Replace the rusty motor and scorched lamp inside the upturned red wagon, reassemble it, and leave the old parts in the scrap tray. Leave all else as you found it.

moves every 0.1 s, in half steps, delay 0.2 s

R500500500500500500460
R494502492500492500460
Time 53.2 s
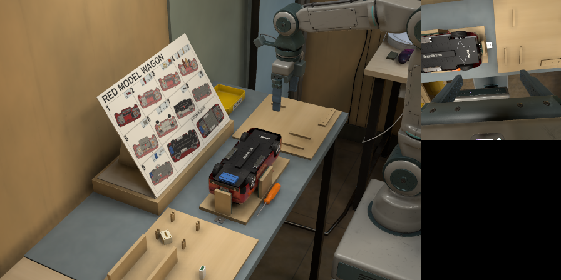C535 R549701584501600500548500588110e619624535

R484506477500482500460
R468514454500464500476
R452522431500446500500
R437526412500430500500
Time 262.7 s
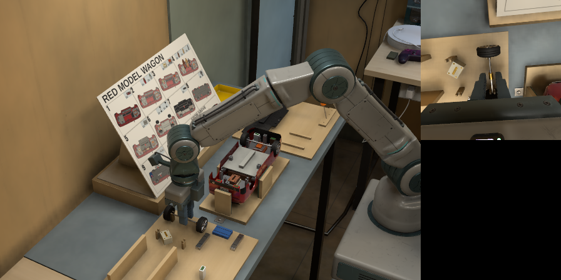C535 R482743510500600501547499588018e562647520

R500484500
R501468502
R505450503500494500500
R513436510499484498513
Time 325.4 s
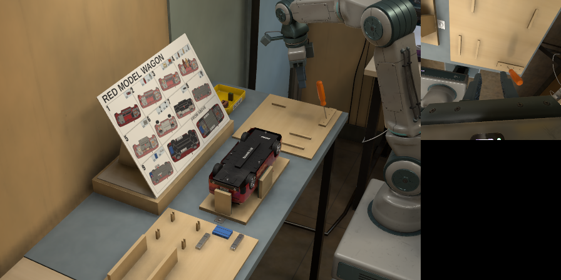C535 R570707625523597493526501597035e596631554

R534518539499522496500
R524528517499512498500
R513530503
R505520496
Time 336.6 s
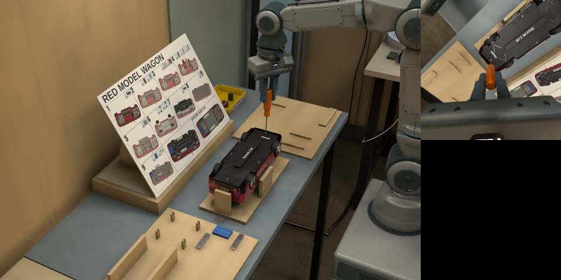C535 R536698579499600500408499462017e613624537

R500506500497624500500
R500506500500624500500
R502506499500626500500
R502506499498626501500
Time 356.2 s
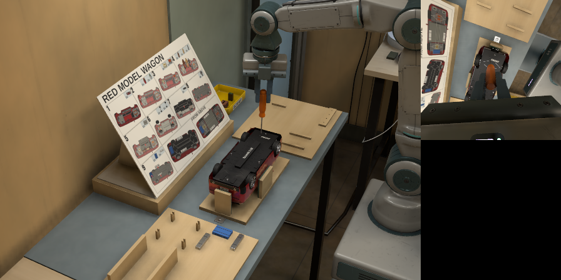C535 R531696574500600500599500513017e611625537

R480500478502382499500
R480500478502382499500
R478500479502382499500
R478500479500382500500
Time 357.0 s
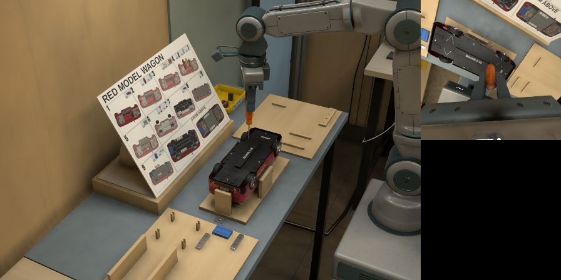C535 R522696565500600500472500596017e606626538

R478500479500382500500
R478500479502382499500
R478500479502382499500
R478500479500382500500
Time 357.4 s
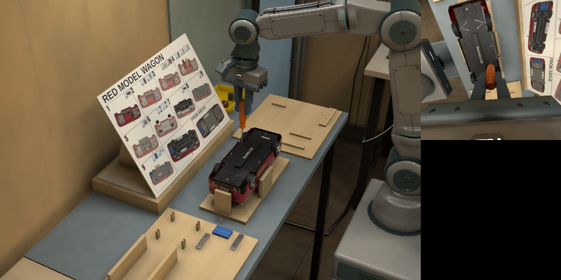C535 R517696560500600500408500540017e603626539

R478500479500382500500
R478500479501382502500
R482500481501388502500
R484500487502402499500
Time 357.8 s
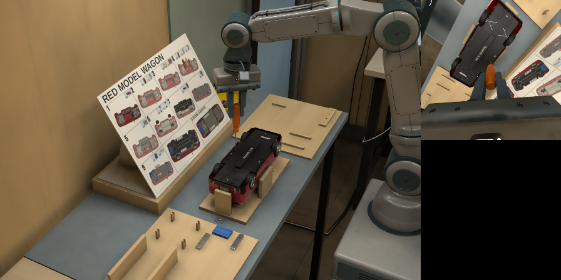C535 R513696556500600500410500456017e600627540

R492500493502440499500
R497500497500478500500
hold
hold
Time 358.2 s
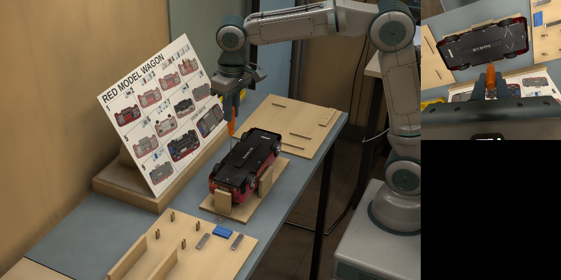C535 R511696554500600500440500420017e598628541

R500502497500498500500
hold
R502502499
hold
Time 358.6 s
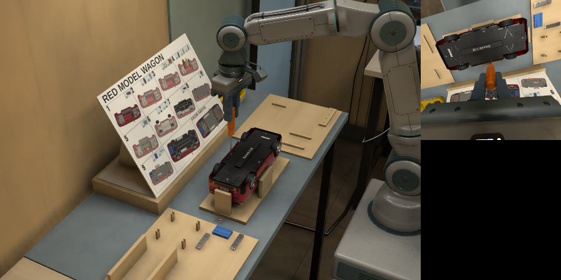C535 R511696553500600500441500420017e598628541

R500504500499500498500
R500506500
R500508500
R500506500
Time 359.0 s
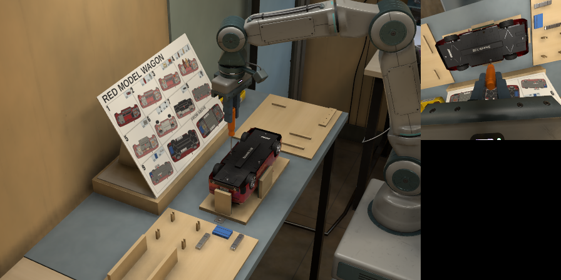C535 R511697553500600500441500420017e598628541

R500504500
hold
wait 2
R500504500500508500500
R500504500500550500500
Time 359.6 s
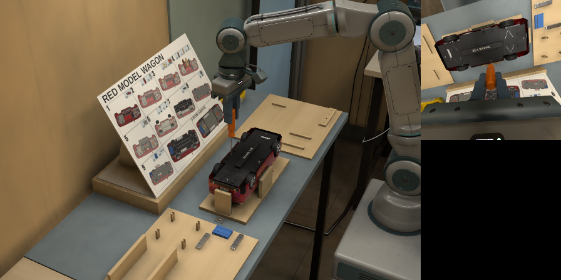C535 R511697553500600500441500420017e598628541

R501504502500594500500
R501504502500618500500
R501504502498624501500
R500504500500624500500
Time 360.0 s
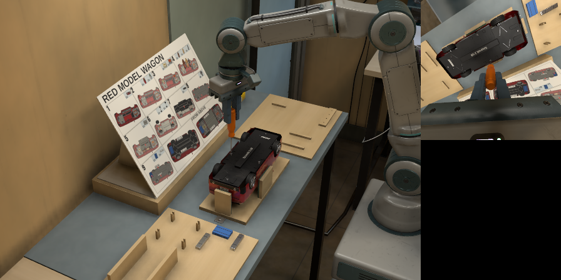C535 R511697553500600500417500444017e598628541

R502504499499624498500
R502504499497624500500
R502504499498624501500
R502504499499624498500
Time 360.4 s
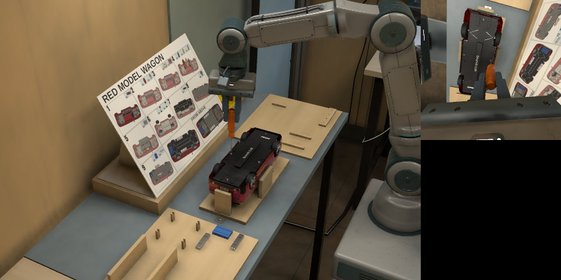C535 R511697553500600500405500530017e598627539

R500504497499624498500
R500504500497624500500
R499504498498624501500
R499504498497624500500
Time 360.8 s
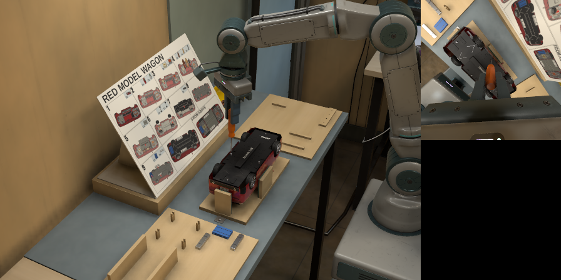C535 R511697553500600501474499597017e598627538

R499504498497624500500
R499504498498624501500
R499504498498626501500
R497504500498626501500
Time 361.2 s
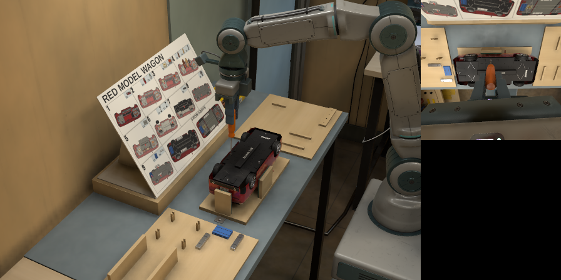C535 R511698553500600500550500587017e597627537

R497504500497624500500
R497504500497624500500
R498504501498624501500
R500504500498624501500
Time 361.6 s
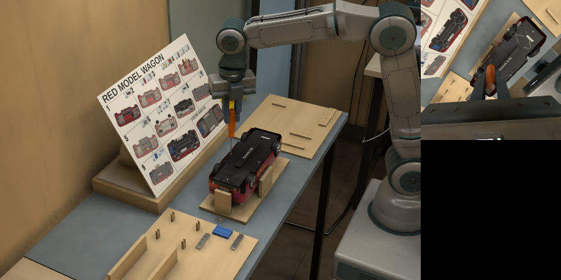C535 R511698553501600500600499503017e596628536

R500504500498624501500
R498504501498624501500
R498502501498616501500
R498496501498574501500
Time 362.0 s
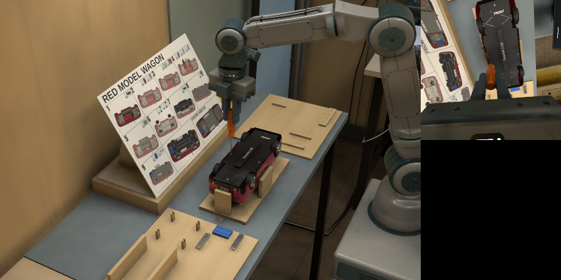C535 R511698553500600500565500424017e596628535

R500490500500522500500
R500490500500456500500
R500496497500406500500
R500500500500382500500
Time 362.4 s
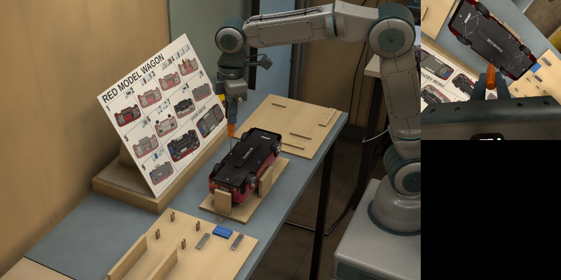C535 R511697553500600500528500404017e596628534

R502500499502378499500
R502500499502378499500
R502500499500378500500
R501500502500378500500
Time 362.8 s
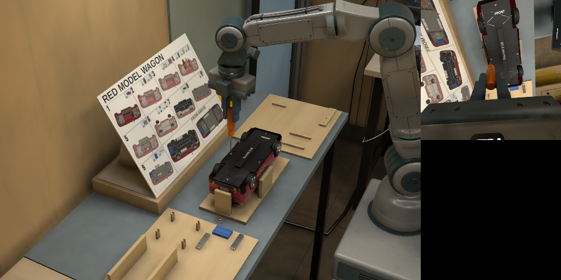C535 R511696553500600500587500451017e597627535

R501500502502378499500
R502500499502378499500
R502500499500376500500
R503500500500376500500
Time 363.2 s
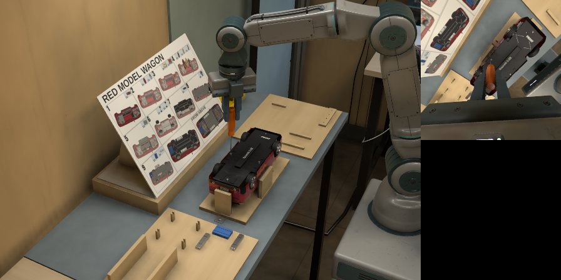C535 R511696553500600500588500547017e597627537

R501500502502378499500
R501500502502378499500
R500500503502378499500
R500500503502378499500
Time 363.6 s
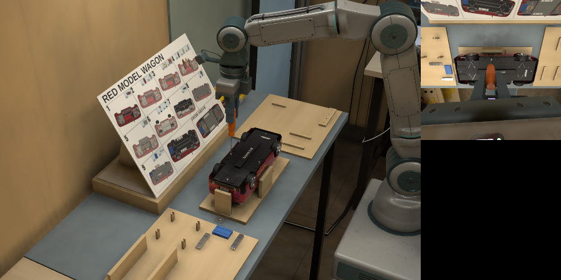C535 R511696553500600500518500598017e598627538

R500500500500376500500
R501500502500376500500
R500498503500378500500
R498500501502378499500
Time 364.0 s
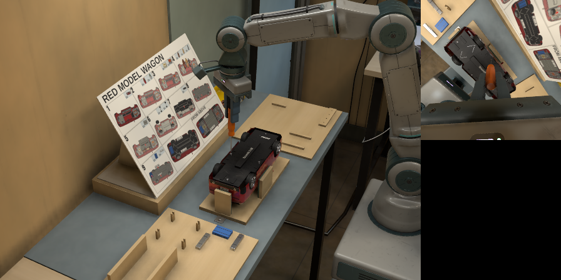C535 R511696553500600500443500582017e598627539

R498500501502378499500
R500500500500376500500
R498500501500376500500
R498502501500378500500
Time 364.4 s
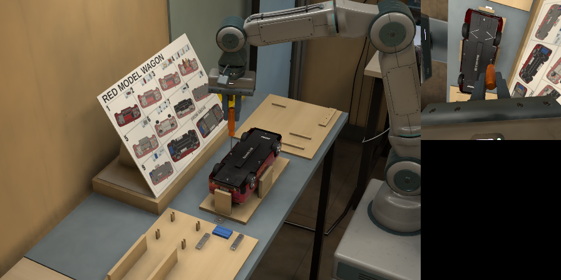C535 R511696554501600500400501496017e598628540

R499502498500386500500
R500506500500428500500
R500508500500480500500
R500508500500544500500
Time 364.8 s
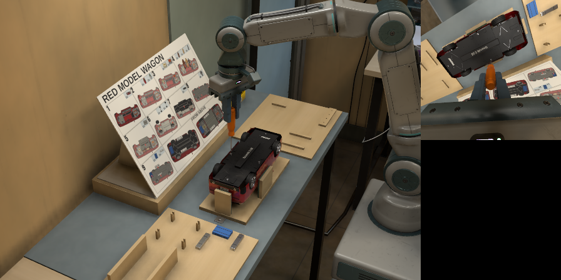C535 R511697553500600500437500423017e598628542

R502504499500594500500
R502504499498620501500
R502504499498624501500
R502504499498624501500
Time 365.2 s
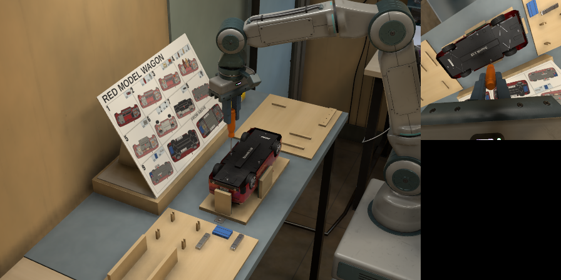C535 R511698554500600500417500444017e598628541

R502504499497626500500
R502504499497626500500
R500504497497624500500
R500504497499624498500
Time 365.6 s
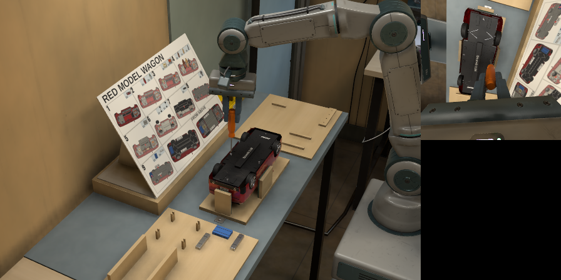C535 R511698554500600500409500541017e598627539

R499504498497626500500
R499504498498626501500
R499504498498624501500
R499504498497624500500
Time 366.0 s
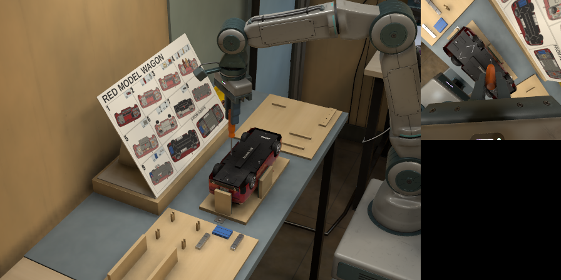C535 R511698553500600500464500593017e598627539

R499504498497626500500
R499504498498626501500
R497504497498624501500
R499504498498624501500
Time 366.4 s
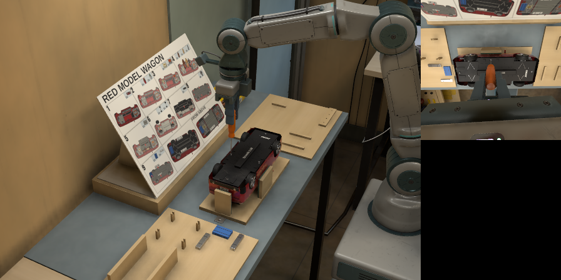C535 R511698553500600500560500580017e597627537

R497504500497624500500
R497504500497626500500
R497504500498626501500
R497504500498624501500
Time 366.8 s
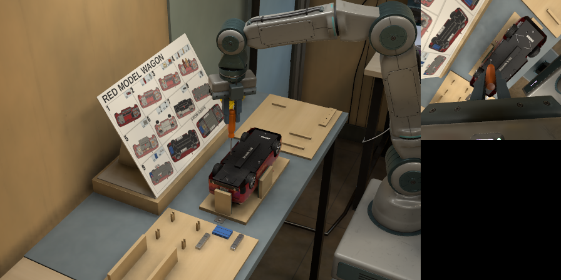C535 R511698553500600500600500503017e597628536

R500502500498624501500
R500502500498626501500
R500502500498618501500
R498502501498574501500
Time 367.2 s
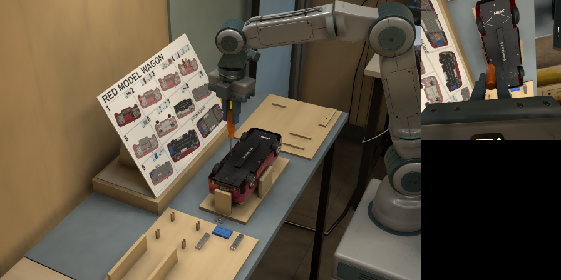C535 R511698553500600500565500424017e596628535

R498504501500530500500
R500502500500506500500
R500502500
hold
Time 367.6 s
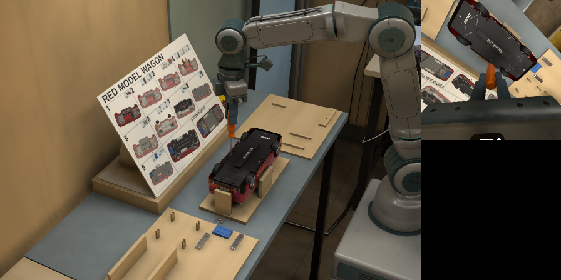C535 R511698553500600500526500403017e596628535

hold
R500496500
R500490500500494500500
R499490498500452500500
